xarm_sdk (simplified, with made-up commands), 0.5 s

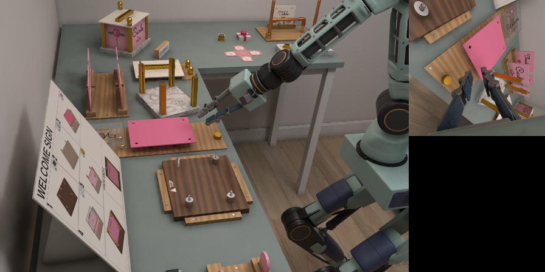R 541 -154 89, 64 -32 -70, 70 -14 70, 23. Base. Camera 823 893 761, -21 -80 -57, -97 21 6
arm.set_servo_cartesian([540.9, -153.6, 88.8, 134.8, 7.4, 71.2])
arm.set_gripper_position(145)
base.move(0.0, 0.0, 0.0)

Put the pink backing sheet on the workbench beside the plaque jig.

arm.set_servo_cartesian([540.9, -157.6, 87.8, 135.2, 0.6, 63.6])
base.move(0.1, -0.1, 0.0)
